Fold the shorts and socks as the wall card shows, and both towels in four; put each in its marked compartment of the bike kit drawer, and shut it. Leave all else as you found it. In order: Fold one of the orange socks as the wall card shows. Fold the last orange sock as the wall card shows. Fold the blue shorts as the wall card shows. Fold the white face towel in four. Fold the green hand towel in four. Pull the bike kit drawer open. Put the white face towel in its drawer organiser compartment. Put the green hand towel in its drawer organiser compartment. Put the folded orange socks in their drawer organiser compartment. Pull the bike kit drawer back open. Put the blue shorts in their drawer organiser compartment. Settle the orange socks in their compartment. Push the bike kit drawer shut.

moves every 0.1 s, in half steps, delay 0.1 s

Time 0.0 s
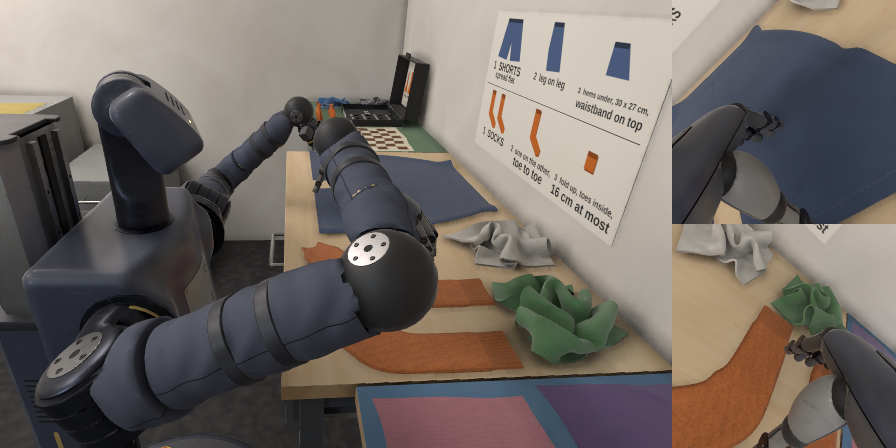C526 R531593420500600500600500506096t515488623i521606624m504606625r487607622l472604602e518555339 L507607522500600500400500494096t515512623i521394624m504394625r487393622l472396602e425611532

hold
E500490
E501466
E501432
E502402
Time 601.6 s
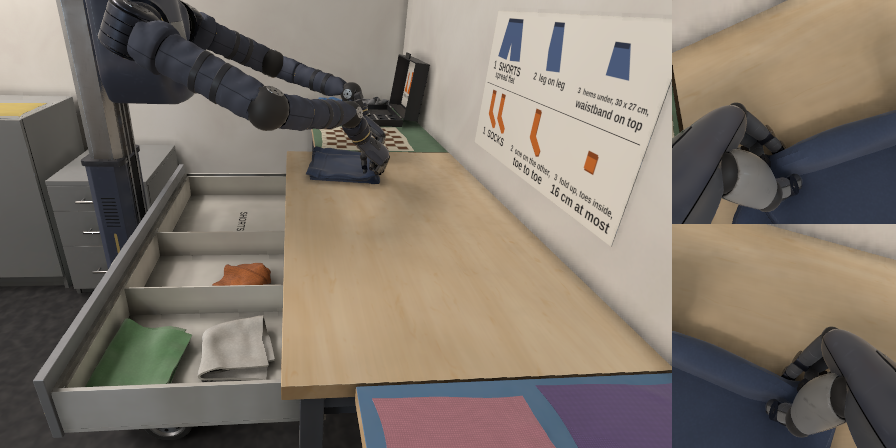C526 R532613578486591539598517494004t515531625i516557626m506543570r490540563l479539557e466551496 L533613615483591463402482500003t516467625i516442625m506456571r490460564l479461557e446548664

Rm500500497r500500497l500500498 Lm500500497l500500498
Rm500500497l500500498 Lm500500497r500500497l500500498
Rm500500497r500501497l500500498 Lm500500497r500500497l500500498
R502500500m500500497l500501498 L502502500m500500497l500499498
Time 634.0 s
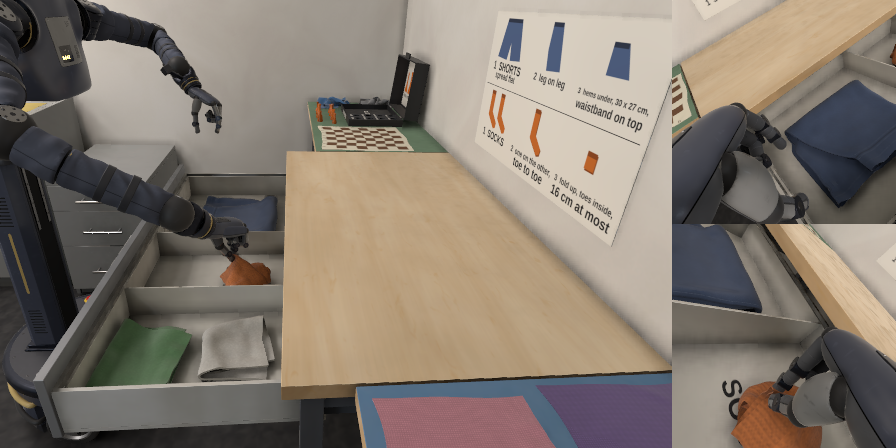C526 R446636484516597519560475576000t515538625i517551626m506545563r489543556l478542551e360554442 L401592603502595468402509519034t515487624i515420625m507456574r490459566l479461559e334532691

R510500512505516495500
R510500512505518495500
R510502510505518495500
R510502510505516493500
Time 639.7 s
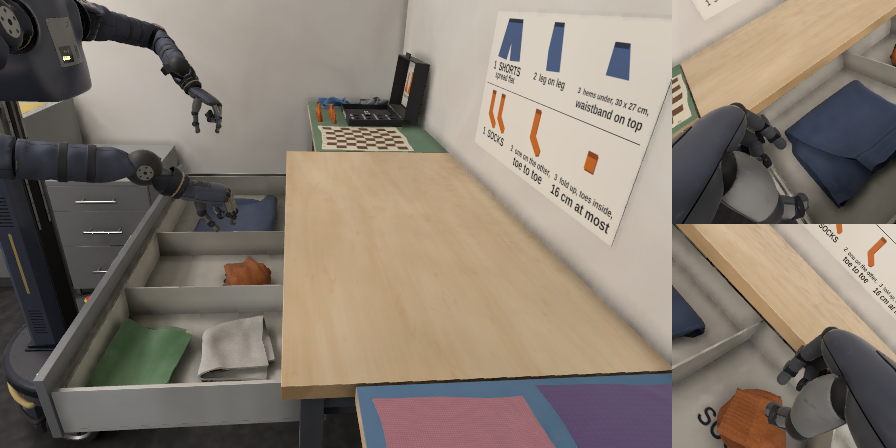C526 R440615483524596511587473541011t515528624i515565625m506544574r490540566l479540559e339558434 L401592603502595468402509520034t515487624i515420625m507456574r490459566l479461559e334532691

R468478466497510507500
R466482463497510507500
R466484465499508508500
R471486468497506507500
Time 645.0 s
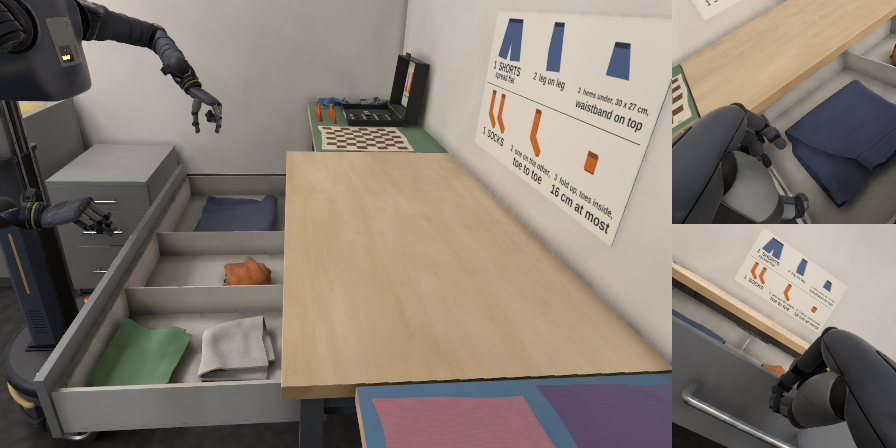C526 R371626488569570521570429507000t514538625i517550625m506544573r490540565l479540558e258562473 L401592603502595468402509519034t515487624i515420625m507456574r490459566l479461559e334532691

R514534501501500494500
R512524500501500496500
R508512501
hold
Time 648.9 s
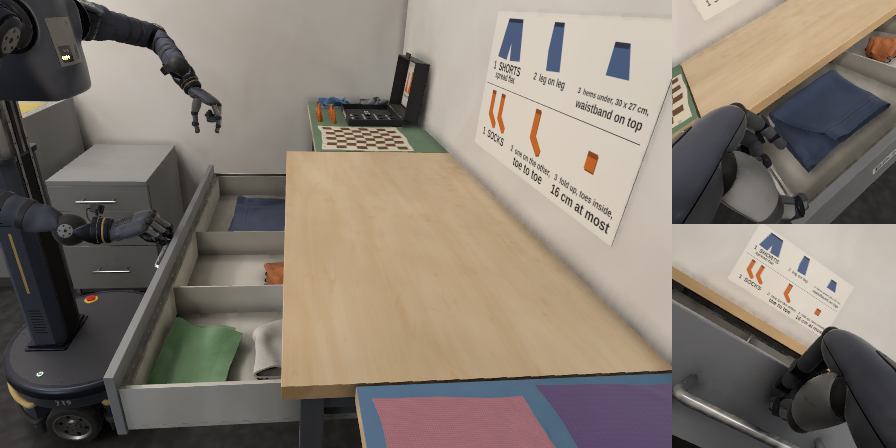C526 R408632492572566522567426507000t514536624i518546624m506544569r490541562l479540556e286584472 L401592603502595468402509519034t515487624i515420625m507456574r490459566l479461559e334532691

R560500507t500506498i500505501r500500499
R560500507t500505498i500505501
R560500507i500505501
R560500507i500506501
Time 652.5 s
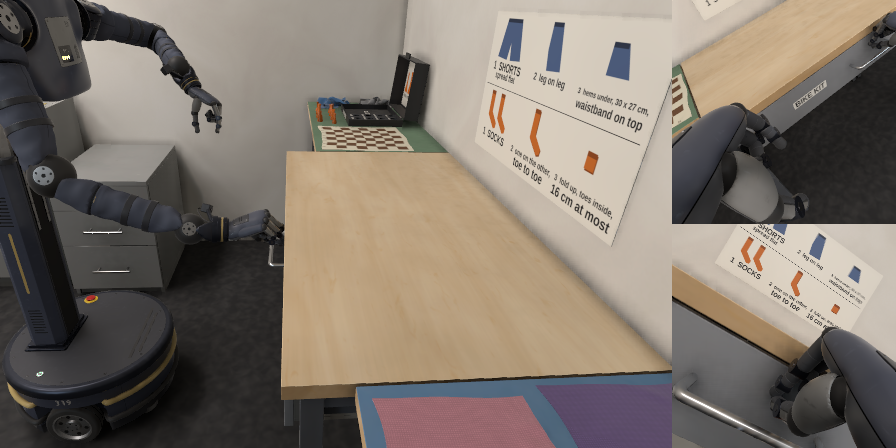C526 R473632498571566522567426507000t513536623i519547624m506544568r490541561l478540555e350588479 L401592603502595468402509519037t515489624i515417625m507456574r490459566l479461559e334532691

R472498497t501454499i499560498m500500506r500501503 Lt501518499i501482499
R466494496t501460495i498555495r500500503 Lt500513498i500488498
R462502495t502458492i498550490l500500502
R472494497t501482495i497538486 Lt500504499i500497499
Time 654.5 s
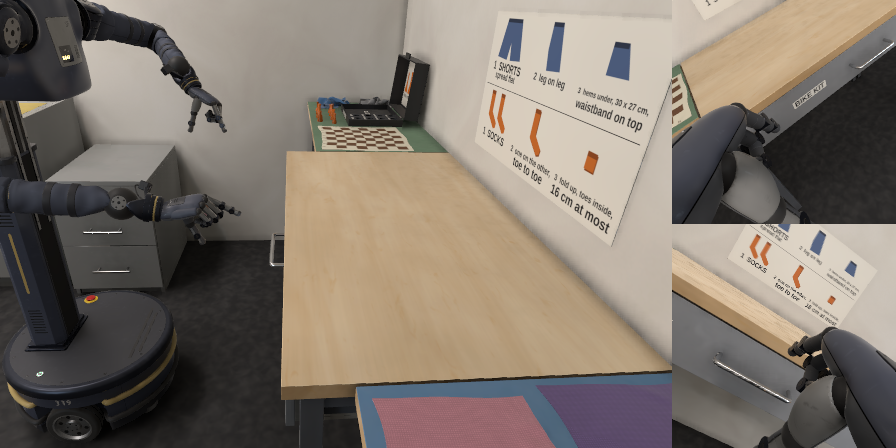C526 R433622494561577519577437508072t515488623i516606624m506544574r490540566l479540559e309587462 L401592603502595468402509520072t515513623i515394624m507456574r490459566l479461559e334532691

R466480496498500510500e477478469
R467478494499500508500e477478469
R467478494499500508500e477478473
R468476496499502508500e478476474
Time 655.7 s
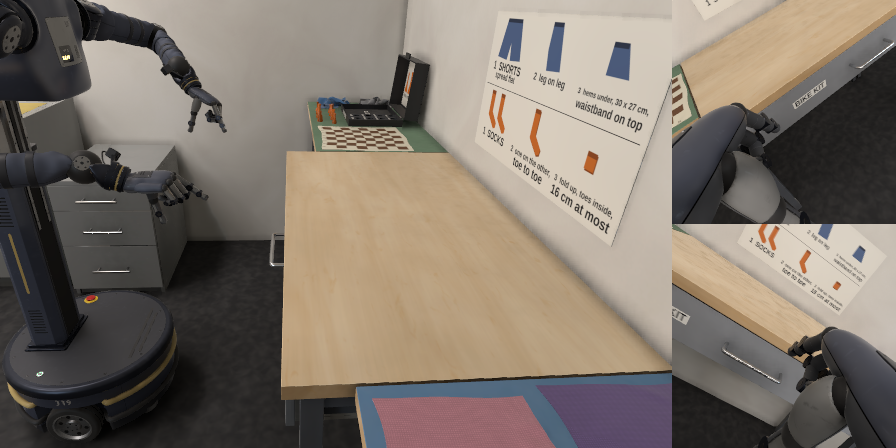C526 R415610491549586516586449509072t515488623i516606624m506544574r490540566l479540559e298574448 L401592603502595468402509519072t515513623i515394624m507456574r490459566l479461559e334532691

hold
hold
hold
hold
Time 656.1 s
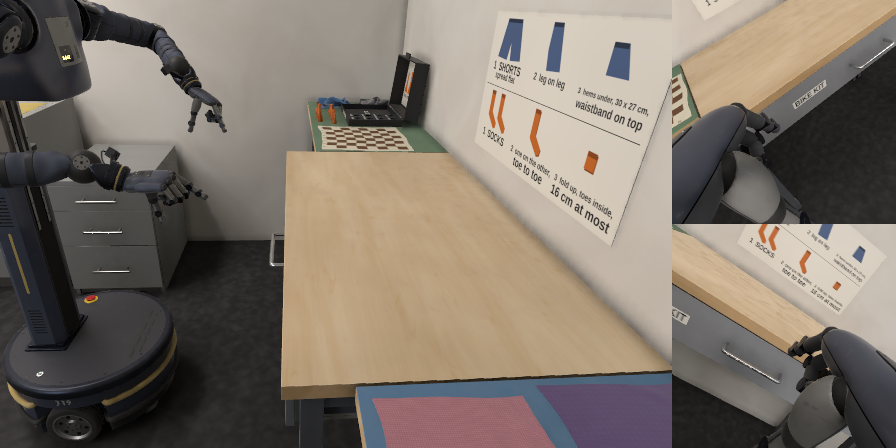C526 R415610491549586516586449509072t515488623i516606624m506544574r490540566l479540559e298574448 L401592603502595468402509519072t515513623i515394624m507456574r490459566l479461559e334532691

hold
hold
hold
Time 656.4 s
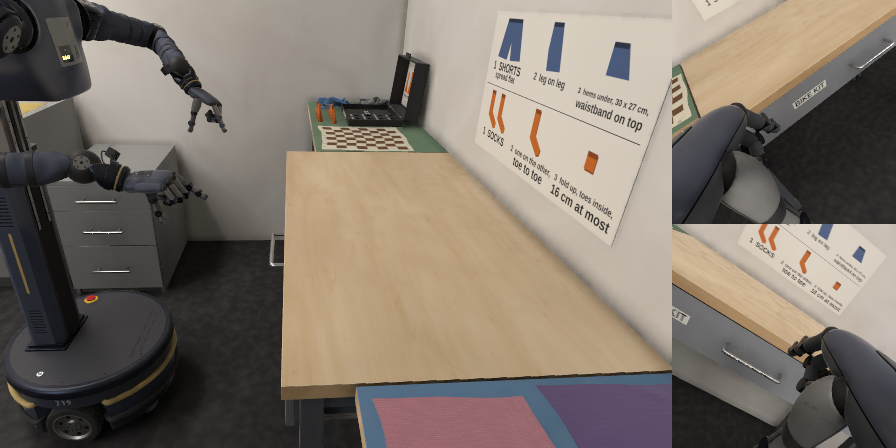C526 R415610491549586516586449509072t515488623i516606624m506544574r490540566l479540559e298574448 L401592603502595468402509519072t515513623i515394624m507456574r490459566l479461559e334532691

hold
hold
hold
hold
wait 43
done
